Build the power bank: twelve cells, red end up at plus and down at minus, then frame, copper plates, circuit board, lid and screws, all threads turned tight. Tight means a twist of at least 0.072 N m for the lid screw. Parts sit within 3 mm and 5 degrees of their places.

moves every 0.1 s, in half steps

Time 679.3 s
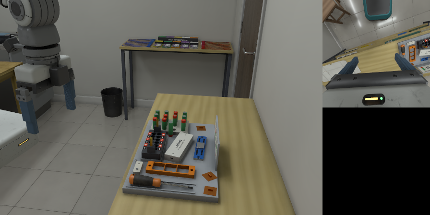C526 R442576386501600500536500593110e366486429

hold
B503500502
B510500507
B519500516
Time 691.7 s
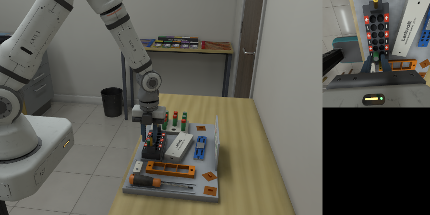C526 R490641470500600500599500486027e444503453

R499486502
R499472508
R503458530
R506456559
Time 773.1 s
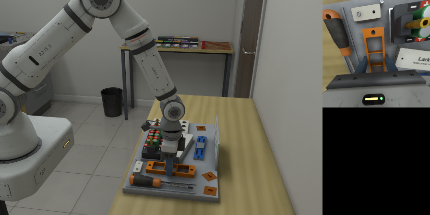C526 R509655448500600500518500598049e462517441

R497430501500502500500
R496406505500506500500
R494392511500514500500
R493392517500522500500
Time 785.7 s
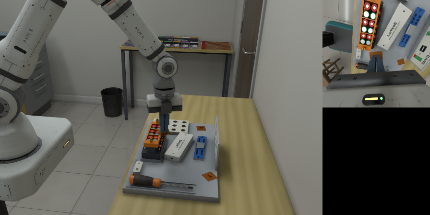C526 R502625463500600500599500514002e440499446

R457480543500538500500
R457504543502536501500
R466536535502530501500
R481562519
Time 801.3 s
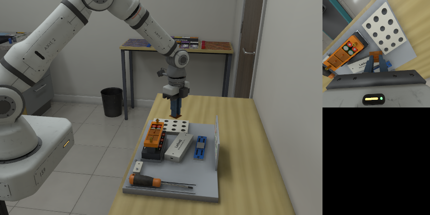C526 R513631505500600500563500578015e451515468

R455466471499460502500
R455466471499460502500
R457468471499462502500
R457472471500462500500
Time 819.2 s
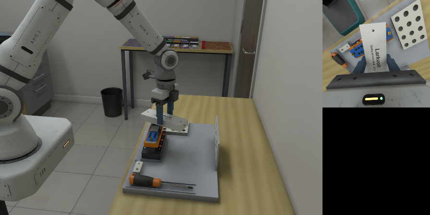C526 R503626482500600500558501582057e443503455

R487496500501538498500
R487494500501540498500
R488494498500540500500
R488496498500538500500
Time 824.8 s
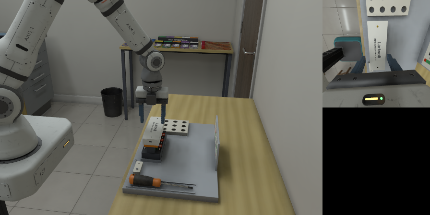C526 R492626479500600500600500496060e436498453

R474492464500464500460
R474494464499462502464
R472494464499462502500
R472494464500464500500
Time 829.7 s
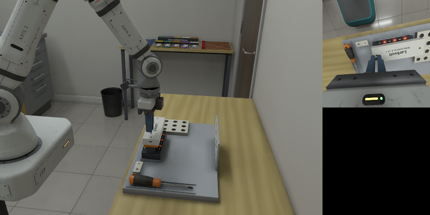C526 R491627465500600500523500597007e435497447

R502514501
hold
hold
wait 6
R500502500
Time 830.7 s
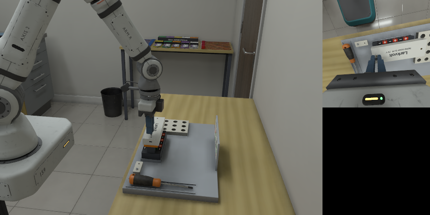C526 R491629465500600500523500597007e436497447

R500504500
R500508500
R498508499
R498508499
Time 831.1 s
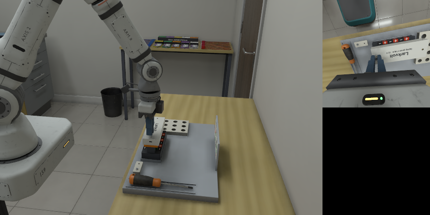C526 R491630465500600500523500597007e437498447

R500508500
R500508500
R500508500
R500508500
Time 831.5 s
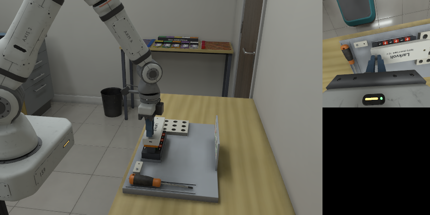C526 R491632465500600500523500597007e438499448

R500510500
hold
R500500500
hold
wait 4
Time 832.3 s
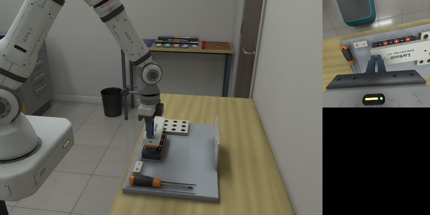C526 R491633465500600500523500597007e439499448

R500500500500500500510
R500500500500500500508
hold
hold
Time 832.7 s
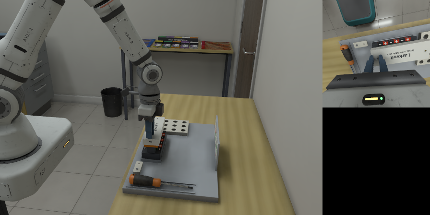C526 R491633465500600500523500597015e439499448

R500500500500494500500
R500500500500460500500
R500500500500422500500
R500498500500400500500
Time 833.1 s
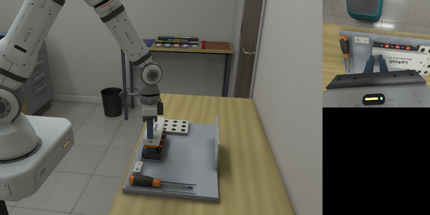C526 R491633465500600500486500599015e439499448

R500498500500396500500
R502500501500394500500
R503500499500394500500
R503500499499394502500
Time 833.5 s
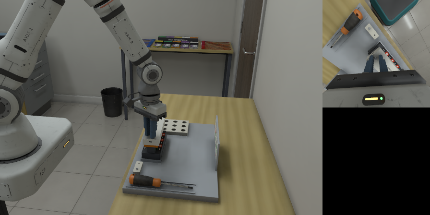C526 R491633465500600500421501562015e439499448

R500498500499394502500
R500500500502394501500
R500500500502394501500
R501500498500396500500
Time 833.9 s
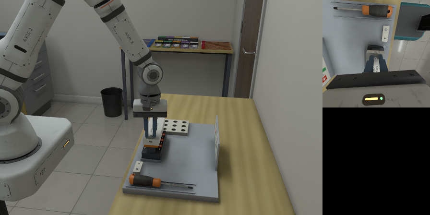C526 R491633465500600500401500489015e439499448

R500500500500394500500
R500500500500394500500
R501498498500394500500
R503498499500394500500
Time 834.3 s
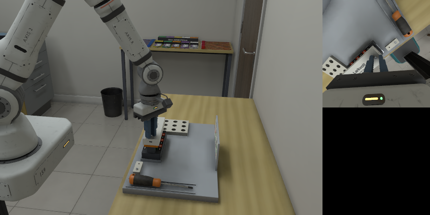C526 R491632465500600500436500423015e439499448

R502500501500394500500
R500500500500396500500
R500500500500400500500
R500500500500432500500
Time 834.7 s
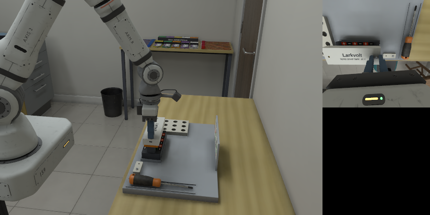C526 R492633465500600500503500400015e439499448

hold
hold
R500498500500500500491
hold
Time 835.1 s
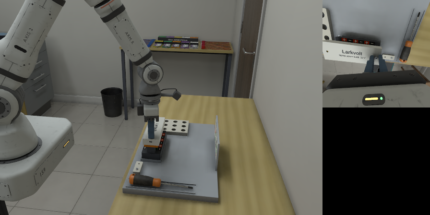C526 R492632465500600500508500400009e439499448

hold
R500500500
R500500500500506500500
R500500500500542500500
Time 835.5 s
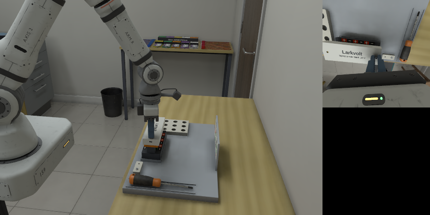C526 R492632465500600500504500400007e439499448

R500500500500584500500
R500500500500608500500
R500500500500614500500
R500500500500614500500
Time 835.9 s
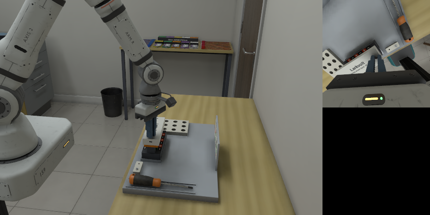C526 R492632465500600500433500426007e440499448

R500500500500614500500
R500500500501614498500
R500500500499614497500
R500500500500614500500
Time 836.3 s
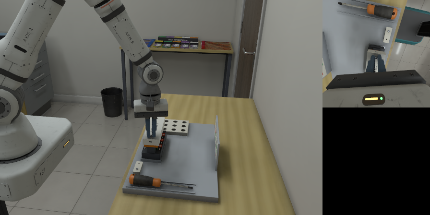C526 R492632465500600500400500499007e439499448

R500500500500614500500
R500500500500614500500
R500500500500614500500
R500500500500614500500
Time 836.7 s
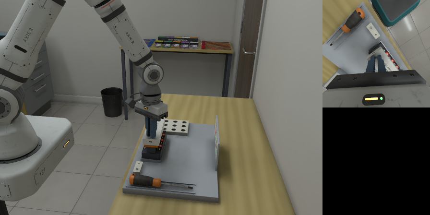C526 R492633465500600500431500573007e440499448

R500500500500614500500
R498500499500614500500
R498500499500614500500
R500500500498614499500
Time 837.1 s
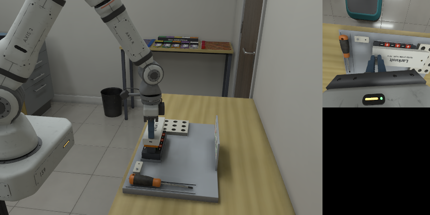C526 R492633465500600500507500600007e440499448

R500500500498614499500
R500500500500612500500
R500500500501612498500
R500500500501614498500
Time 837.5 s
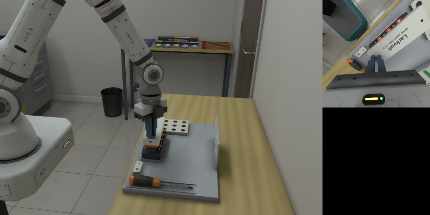C526 R492633465500600500578500563007e440499448

R500500500500614500500
R500500500500614500500
R500500500500614500500
R500500500500614500500
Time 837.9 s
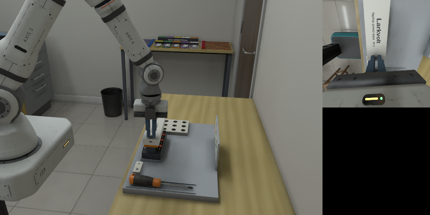C526 R492633465500600500599500485007e440499448

R500500500498614499500
R500500500499614497500
R500500500501608498500
R500500500500572500500
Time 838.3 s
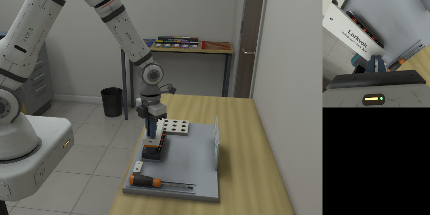C526 R492633465500600500560500420007e440499448

R500500500500530500500
hold
hold
R500500500500500500507
hold
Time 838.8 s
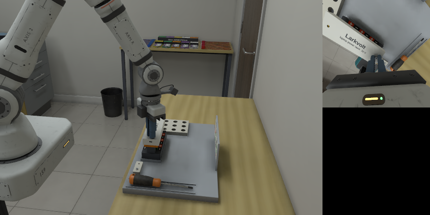C526 R492633465500600500555500416007e440499448

hold
hold
R500500500500494500500
R500500500500458500500
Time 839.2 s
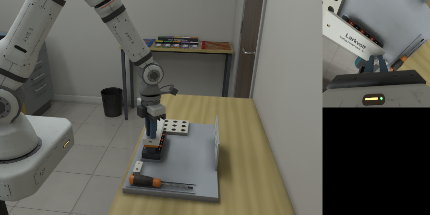C526 R492633465500600500559500419014e440499448

R500500500500416500500
R500500500500392500500
R498500499500388500500
R498498499500386500500
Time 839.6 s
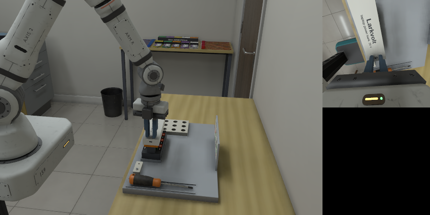C526 R492633465500600500598500482014e440499448

R500498500500386500500
R500500500499386502500
R500500500499386502500
R500500500500386500500
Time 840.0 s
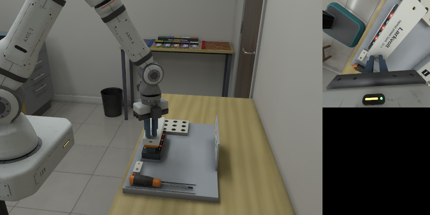C526 R492633465500600500580500560014e440499448

R500500500500388500500
R500500500500388500500
R500500500499386502500
R500498500499386502500
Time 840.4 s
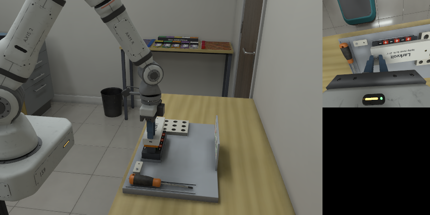C526 R492633465500600500510500599014e440499448

R500498500500386500500
R500500500502386501500
R498500499500386500500
R500500500500388500500
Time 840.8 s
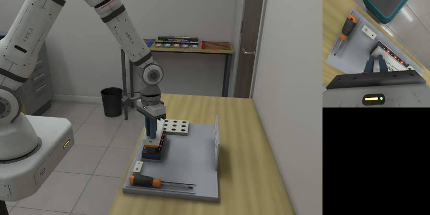C526 R492633465500600500434500575014e440499448

R500500500500388500500
R500500500499386502500
R500500500499386502500
R500500500500386500500
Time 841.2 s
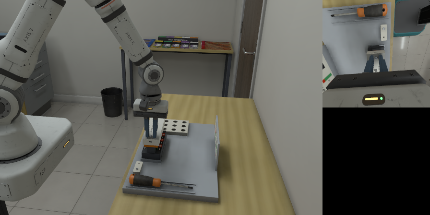C526 R492633465500600500400500503014e440499448

R500500500500386500500
R500498500500386500500
R500498500500386500500
R500500500500386500500
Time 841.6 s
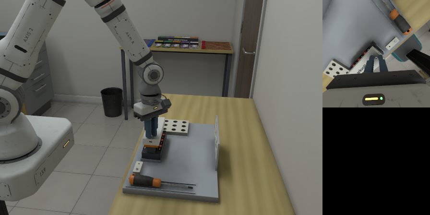C526 R492633465500600500431500428014e440499448

R500500500500388500500
R500500500500388500500
R500500500500392500500
R498500499499428502500
